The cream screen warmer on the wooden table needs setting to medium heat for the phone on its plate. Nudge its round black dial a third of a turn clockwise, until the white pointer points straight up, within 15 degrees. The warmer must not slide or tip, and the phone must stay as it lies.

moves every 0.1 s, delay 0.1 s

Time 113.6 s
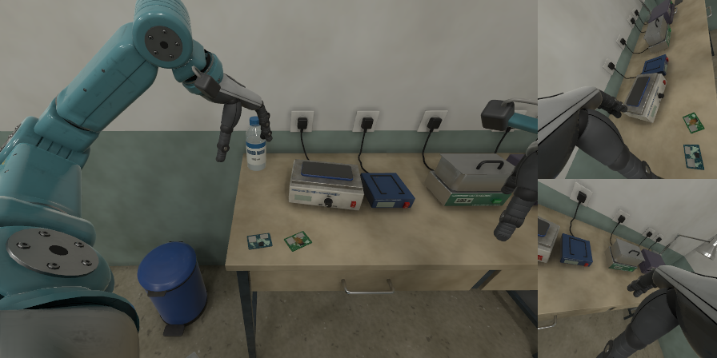C536 R582557309500600500571500571096t515488623i521606624m504606625e598529229 L487555352500600500429500429096t515512623i521394624m504394625e410548331

hold
Lm500502500
Li498500500m500519499
Li496500500m500544485
Li495500500m501555462
Lm502540457
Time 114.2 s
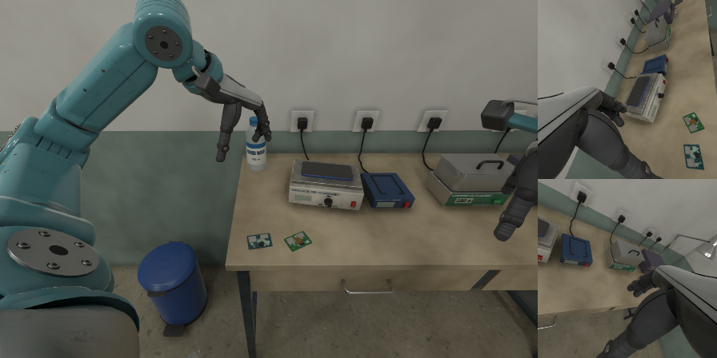C536 R582557309500600500571500571096t515488623i521606624m504606625e598529229 L487555352500600500429500429080t515512623i517394624m504439609e410548331

Li498500500m502517469
Lm501504487
Lm500501493
Li500501500
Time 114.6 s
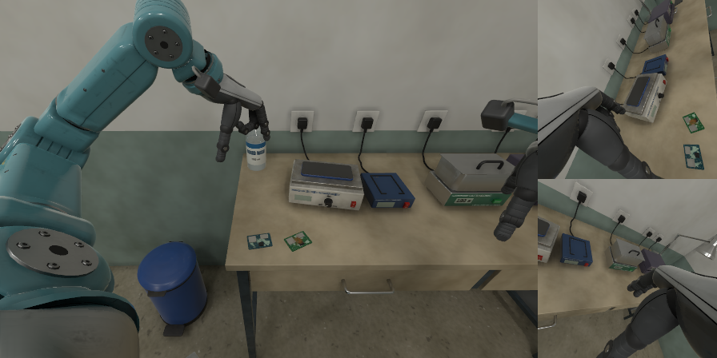C536 R582557309500600500571500571096t515488623i521606624m504606625e598529229 L487555352500600500429500429072t515512623i516395624m506456577e410548331

L503502500499496498500t500494501i500506501m500500497
L507506500498491494500t500489501i500511501
L511512499496485491500t500488501i500514501
L515515498494480488500t500487500i500514500
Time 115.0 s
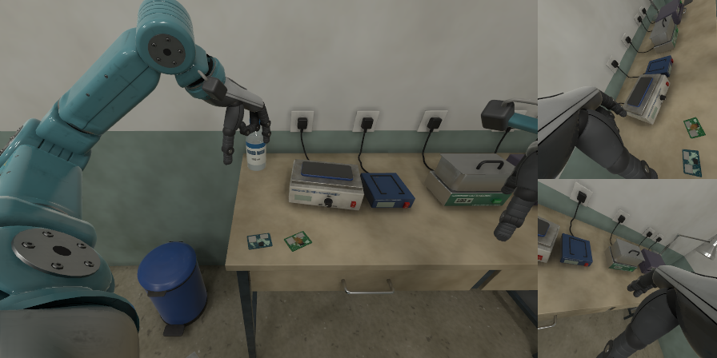C536 R582557309500600500571500571096t515488623i521606624m504606625e598529229 L491559352509599496442503419053t515500624i516409625m506456574e410550331

L519518498494476486500t500488500i500513500
L522521498494474485500t500487500i500513500
L523522498493473485500t500487500i500505500e516524506
L523523498493473484500i500505500
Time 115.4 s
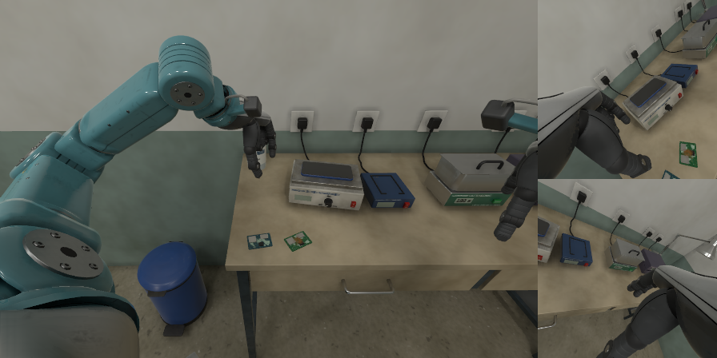C536 R582557309500600500571500571096t515488623i521606624m504606625e598529229 L501567351532595495476503403031t515485624i516421625m506456574e415558332

L523523499493474484500t500498500i500504500
L523524498493474484500t500498500
L523523499493473485500t500498500i500504500
L523524499493473485500t500489498i500510498m500500497e529525502
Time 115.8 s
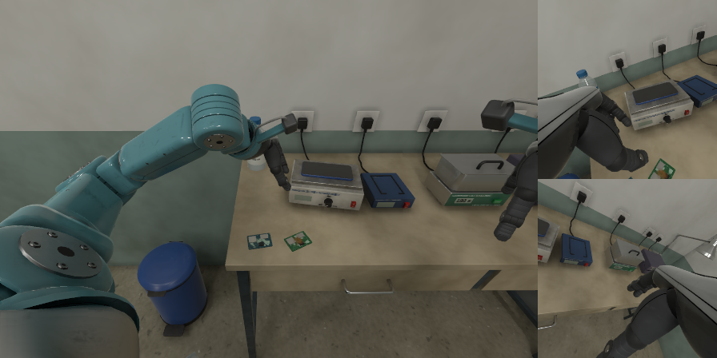C536 R582557309500600500571500571096t515488623i521606624m504606625e598529229 L510576351551586501509495401026t515482624i516426625m506456574e425571334

L524524500494473485500t500498500i500502500m500500499e528524500
L523525500494473484500t500502500i500497500m500500501e532529496
L523525500493474484500i499494501e534533491
L523526501493474485500m500500501e535532488
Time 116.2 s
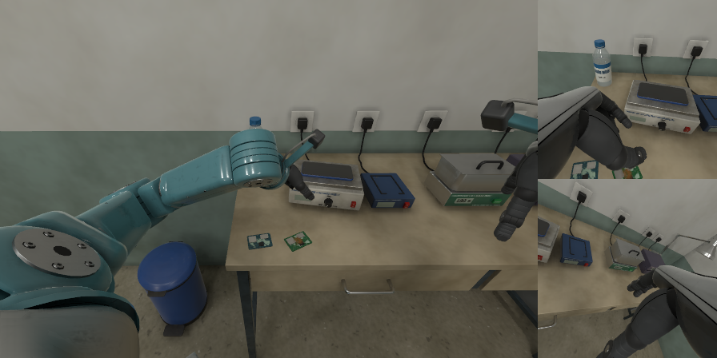C536 R582557309500600500571500571096t515488623i521606624m504606625e598529229 L521587351567572518546477414025t515481624i515426625m506456574e438582332

L523525503493473485500e536531484
L522525504493473484500e535532479
L522526506493473484500
L521526507494474485500e534528472
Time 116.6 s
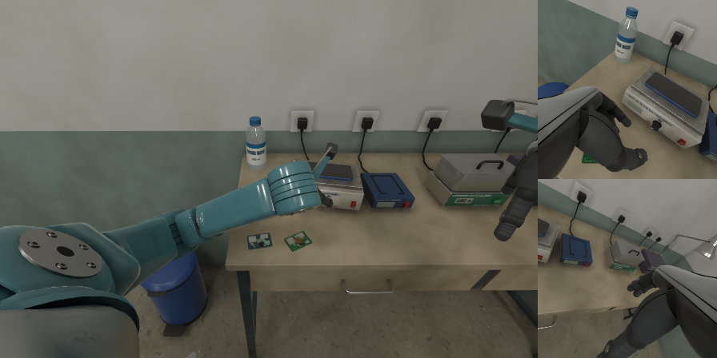C536 R582557309500600500571500571096t515488623i521606624m504606625e598529229 L530595354571560535566459437026t515481624i515425625m506456574e453595324

L520525509494474485500e537530464
L518524511494473485500e540529456
L514523513494475486500e538523458
L511519513494478487500e530512469
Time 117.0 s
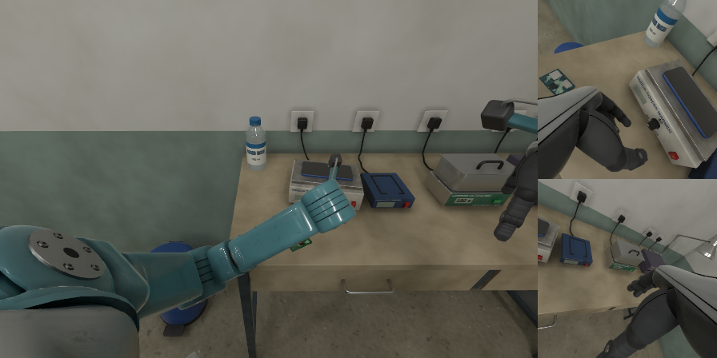C536 R582557309500600500571500571096t515488623i521606624m504606625e598529229 L538606360565549558573438472026t515481624i515425625m506456574e468606308

L507514512496481489500e521504483
L504509511497485492500
L502506507498491495500
hold
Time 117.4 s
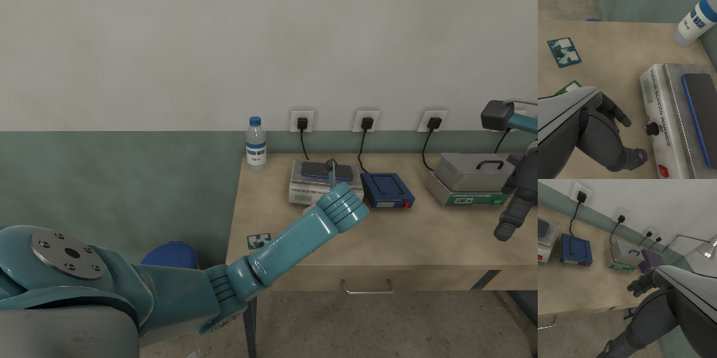C536 R582557309500600500571500571096t515488623i521606624m504606625e598529229 L539610364558546567570429488026t515481624i515425625m506456574e475607303

L500500501
hold
hold
L500502504t500496500i500504500
L501505509t500495500i500505500
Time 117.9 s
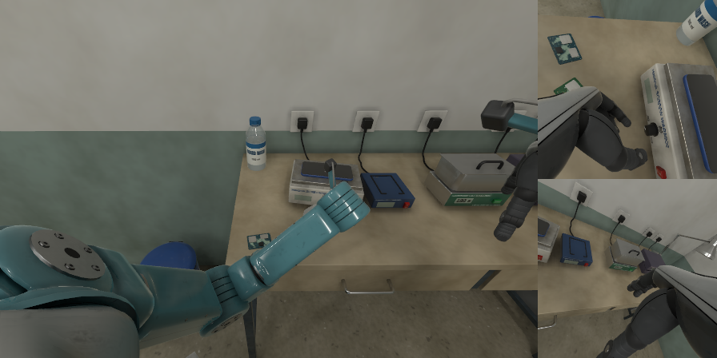C536 R582557309500600500571500571096t515488623i521606624m504606625e598529229 L539610364558546567570429487026t515481624i515425625m506456574e475607303

L501508514t500495500i500505500
L502509516t500496500i500504500
L502509516t500495499i501506499m500500499
L502508515t500500501i500502500m500500501
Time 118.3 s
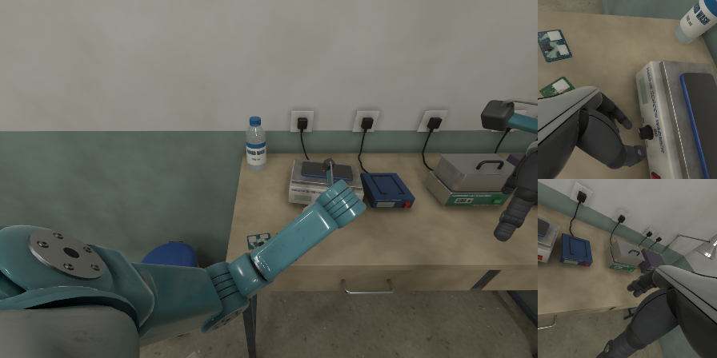C536 R582557309500600500571500571096t515488623i521606624m504606625e598529229 L540613370558546567570430487017t515476624i515431625m506456574e475606305

L502507512t500498500i500504499m500500499
L502505508t501491498i501510498m500500497
L501502504t499500500i500499500m500499500
Lt499503501m500500502
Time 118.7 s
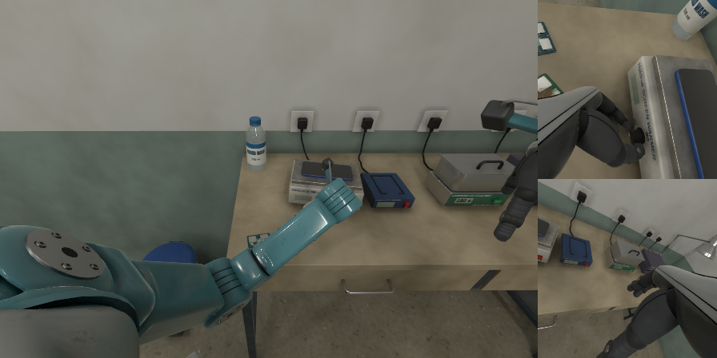C536 R582557309500600500571500571096t515488623i521606624m504606625e598529229 L541616374558546567570430487008t516470623i516438624m506457572e476606306

Li499493501m500500502
L500501500i499497500
hold
Lt500493499i500504500
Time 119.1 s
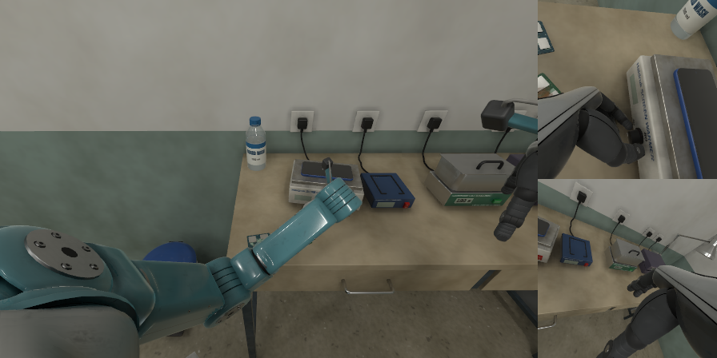C536 R582557309500600500571500571096t515488623i521606624m504606625e598529229 L541616374558546567570429487016t515475625i515431625m506456574e476606306

Lt500493500
hold
Lt500501500i500504500
Li500504500
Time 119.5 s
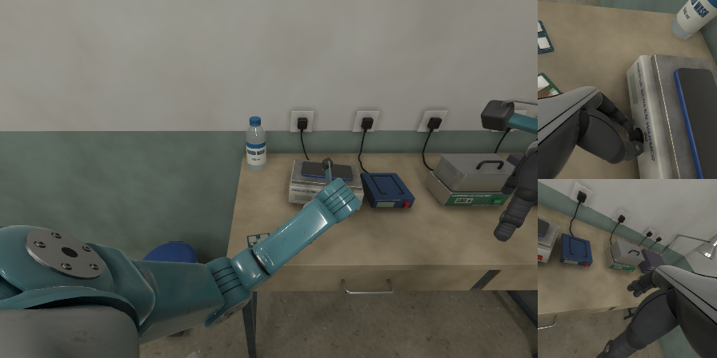C536 R582557309500600500571500571096t515488623i521606624m504606625e598529229 L541616374558546567570429487009t515471625i515437625m506456574e476606306

Li500504500
Li500505500
Lt500496499i500502499
Lt501490498i501507498m500500498
Lt502485496i502513495m500500497
L500499500501500504500t502484495i503514495m500500497
L501498500502500513500i503515495m500500497
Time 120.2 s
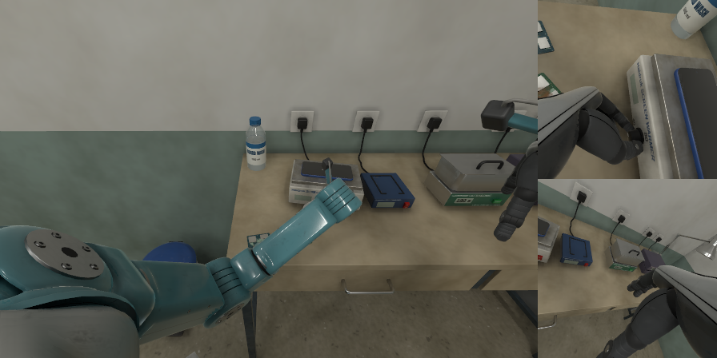C536 R582557309500600500571500571096t515488623i521606624m504606625e598529229 L541616374558546567571431487006t515469624i516439625m506456572e476605306

L502498500504500522500m500500497
L503498500505500527500m500500497e520483513
L503498500506500531500m500500497
L504498500506500533500
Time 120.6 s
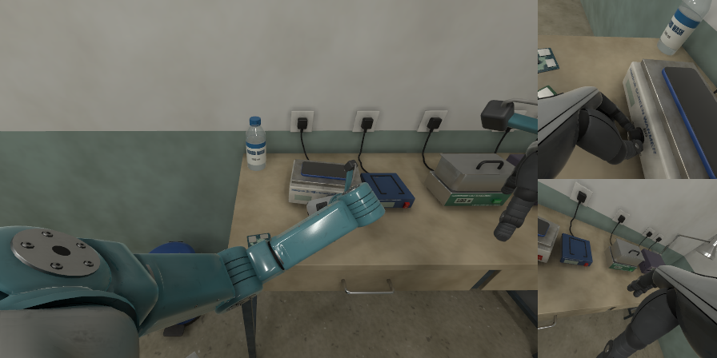C536 R582557309500600500571500571096t515488623i521606624m504606625e598529229 L541616374538560571591462483006t515469624i517439625m506456568e484599310

L504499499506500533500m500500497
L504499499506500532500
L504500500505500530500m500500497
L504500500504500526500
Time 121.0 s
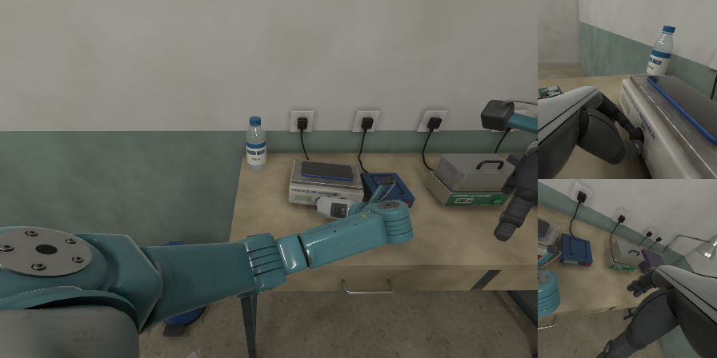C536 R582557309500600500571500571096t515488623i521606624m504606625e598529229 L542615374505564577598514483006t515469624i517439625m507456564e496591310

L502500500503500518500
L501500500502501508500m500499499
hold
hold
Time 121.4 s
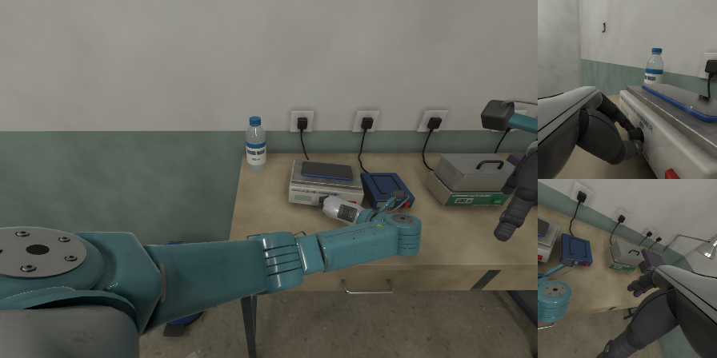C536 R582557309500600500571500571096t515488623i521606624m504606625e598529229 L542615374498562578595525483006t515469624i517439625m507455563e500588309

Lt501489497i501511496
Lt500496499i500504499
Lt500501500i500499500
L500500500499500498500t500501500
L499500500498500490500t500502500i500498500
L498500501497500482500t500502500i500498500
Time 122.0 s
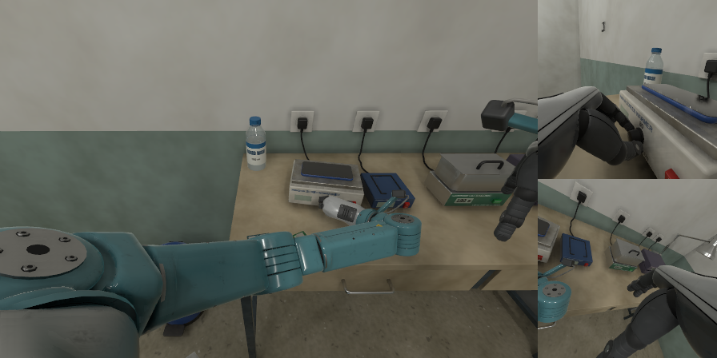C536 R582557309500600500571500571096t515488623i521606624m504606625e598529229 L542615374502563578597519482010t515471624i516437626m507455563e498589309

L496500501496500475500t500503500i500498500
L496500501495500471500t500501500e474516505
L496501501494500468500i500498500m500501502e473517503
L496502501494500467500t501500500m500501505e473518498
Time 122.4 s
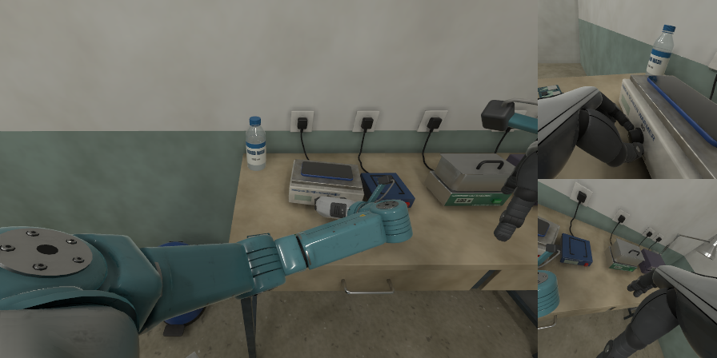C536 R582557309500600500571500571096t515488623i521606624m504606625e598529229 L542615374528563573596478482013t515473624i516435626m507455563e488596311

L496502500494500468500t500501500i499498500m500502507e474519494
L496501500494500469500m500501507
L497501501495500473500m500500502
L497502501496500478500m500500502
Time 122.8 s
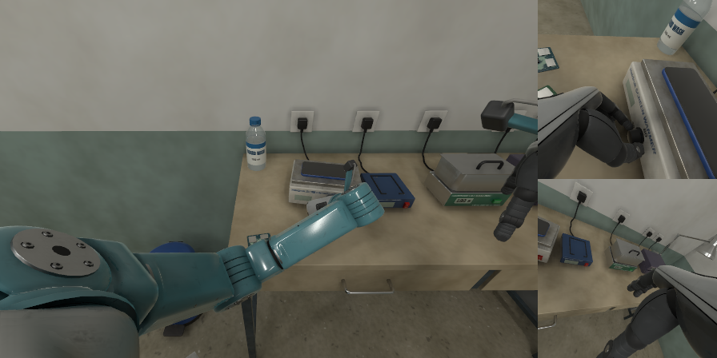C536 R582557309500600500571500571096t515488623i521606624m504606625e598529229 L541616374553551568577438486013t515473624i515433626m507457571e478604308

L499501500498500487500m500500502
L499500500
Lm500500502
Lm500499502
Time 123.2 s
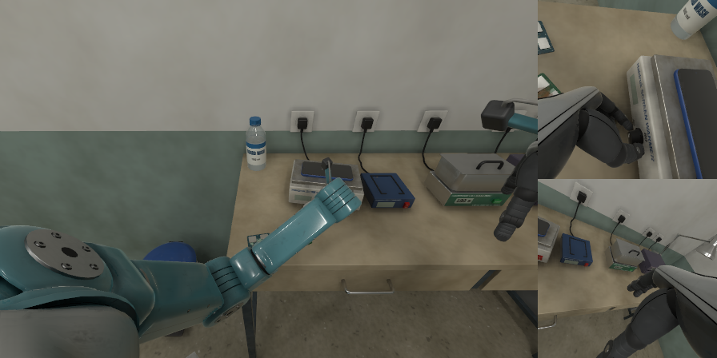C536 R582557309500600500571500571096t515488623i521606624m504606625e598529229 L541616374558545567570429487014t515473624i515433626m507457574e475606306

hold
Lt500496500i500505500
hold
Lt500496500i500506500
Lt500499500i501506500
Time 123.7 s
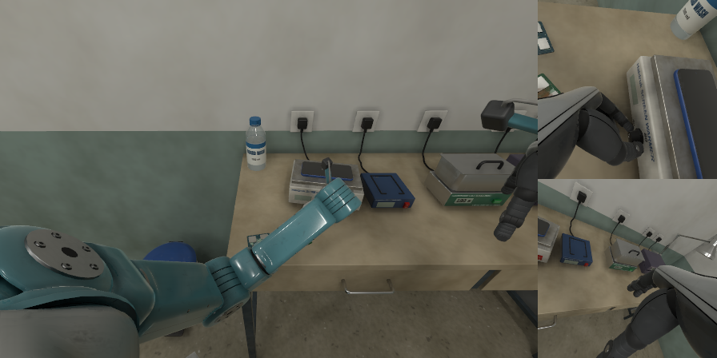C536 R582557309500600500571500571096t515488623i521606624m504606625e598529229 L541616374558545567570429487009t515470624i515437626m507456574e475606306

Lt500499500i500503499
Lt500493498i501508497m500500498
L501500500t501486496i502513495m500500497
Lt501485495i502515495m500500497
L501500500501500504500t501485496m500500497
L502499500502500513500m500500497
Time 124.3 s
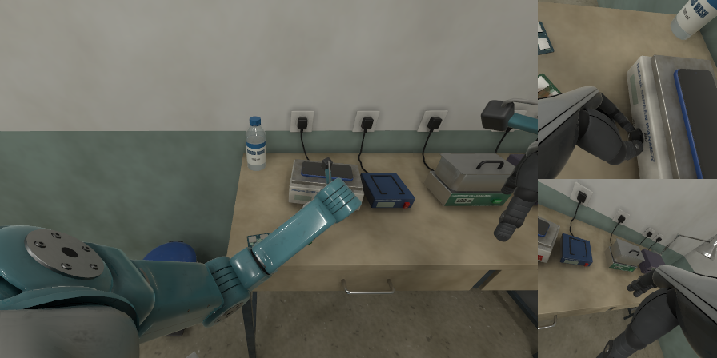C536 R582557309500600500571500571096t515488623i521606624m504606625e598529229 L541616374557546568571431487006t515469624i515439625m507456571e476605306

L503499499504500522500m500500497
L504499499505500528500m500500497
L504499499505500531500e524481511
L505500499505500533500i503515495m500500497e526479510
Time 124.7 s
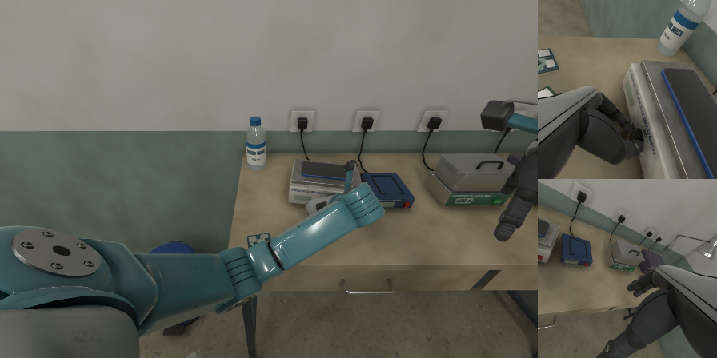C536 R582557309500600500571500571096t515488623i521606624m504606625e598529229 L541615374534561572593467483006t516469624i515439625m507456567e484599310

L505500499506500534500
L504501499506500533500m500500497
L504501500505500530500
L503501500504500526500
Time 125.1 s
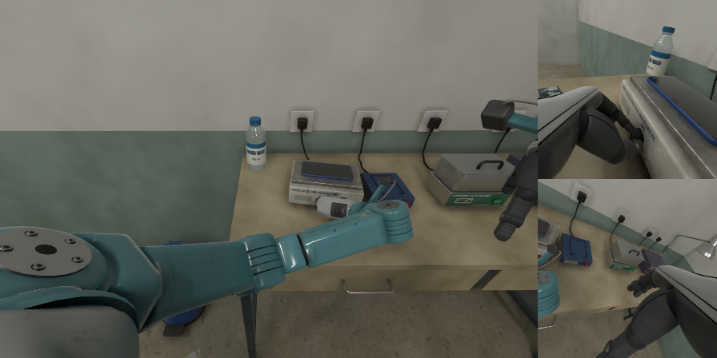C536 R582557309500600500571500571096t515488623i521606624m504606625e598529229 L542615374509564577598508482006t516468624i517439625m507456564e495591311

L502501500503500519500m500499498
hold
hold
hold
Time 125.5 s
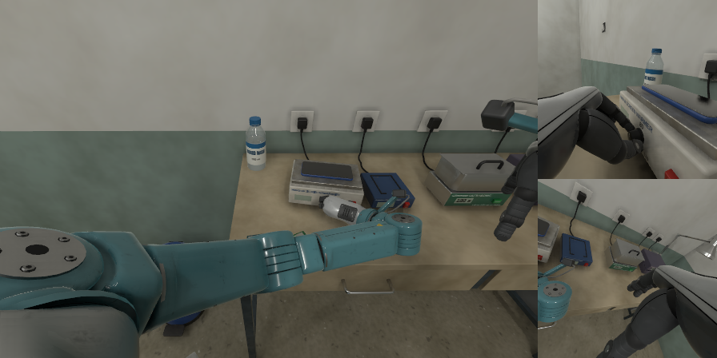C536 R582557309500600500571500571096t515488623i521606624m504606625e598529229 L542615374498562578595525483007t516469624i516439625m507455562e500588309

Lt500493498i500508498
Lt500499500i500499500
Lt500501500
L500501500t500502500i501499500
L500499496t500502500i500498500
L499496491t500502500i500498500e497509492
L498490482t499508500i499491500m500501505e497519479
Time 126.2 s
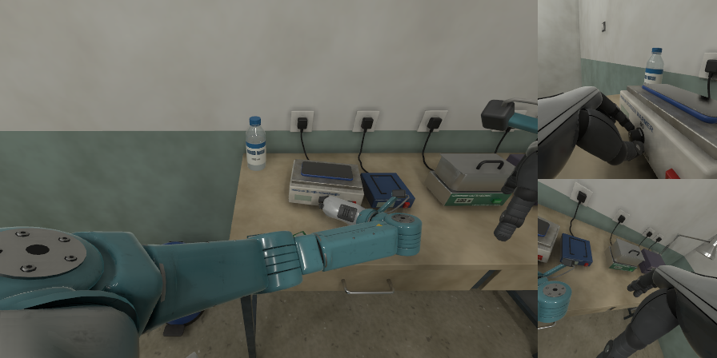C536 R582557309500600500571500571096t515488623i521606624m504606625e598529229 L542615373498562578595525483011t516471624i516436626m507455562e499590308

L496486473500500499500t499511500i499488500m500502507e498525467
L494479467m499501508e499524459
L492475464m499500506e502519457
L493474467m500500505e504513462
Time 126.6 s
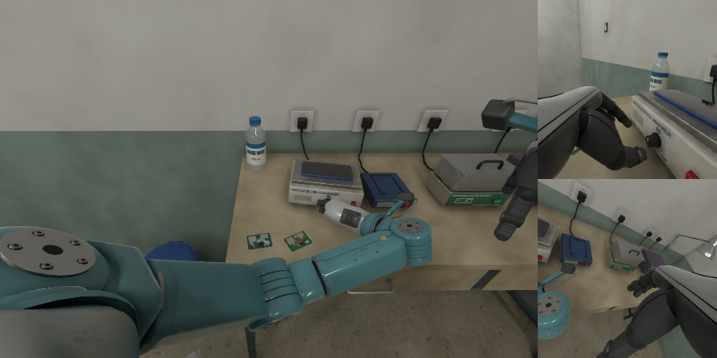C536 R582557309500600500571500571096t515488623i521606624m504606625e598529229 L540608362499563578596523482026t515481624i516424626m506457570e499599293

L494476472501499501500m500500503e505507470
L496482480e504503480
L498487487e503501487
L499494494
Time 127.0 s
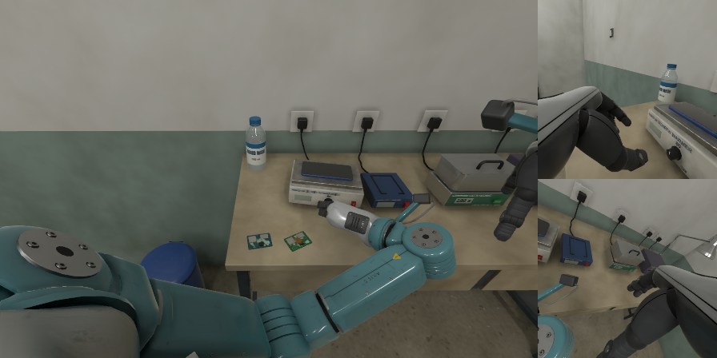C536 R582557309500600500571500571096t515488623i521606624m504606625e598529229 L538599351499563578596524482027t515483624i515424626m506457574e500601284

hold
L500500500
hold
hold
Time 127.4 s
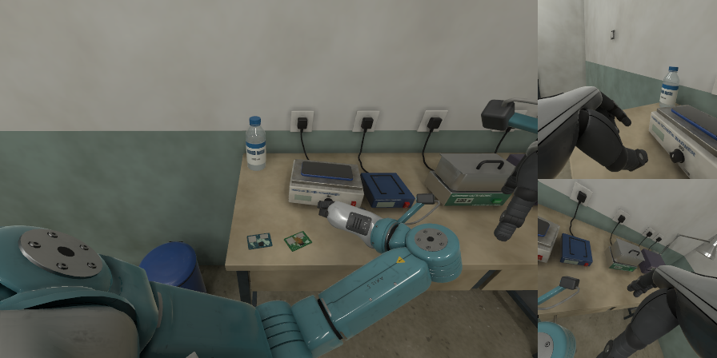C536 R582557309500600500571500571096t515488623i521606624m504606625e598529229 L537598350498562578596524483027t515483624i515424626m506457574e500601283

hold
hold
hold
hold
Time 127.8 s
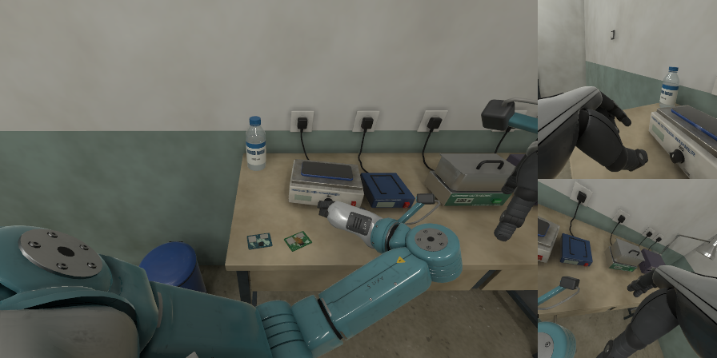C536 R582557309500600500571500571096t515488623i521606624m504606625e598529229 L537598350498562578596524483027t515483624i515424626m506457574e500601283

hold
hold
hold
hold
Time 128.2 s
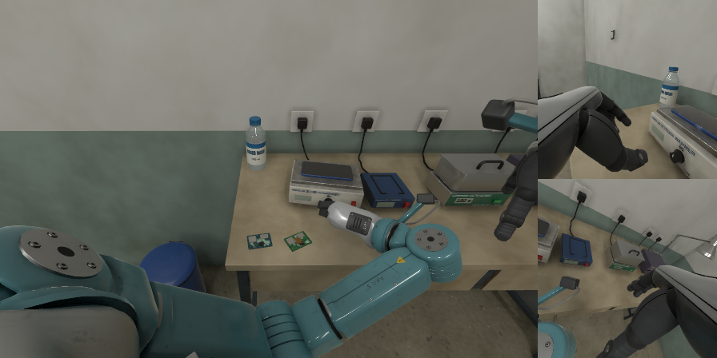C536 R582557309500600500571500571096t515488623i521606624m504606625e598529229 L537598350498562578596524483027t515483624i515424626m506457574e500601283

done
